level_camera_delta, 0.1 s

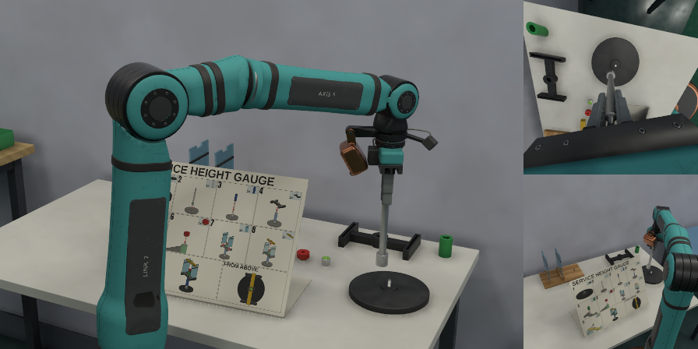R 273 612 1574, -1 100 0, -5 0 -100, 15. Camera 840, 0 34 94, 100 0 0

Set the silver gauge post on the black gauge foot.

R515511479499498500485
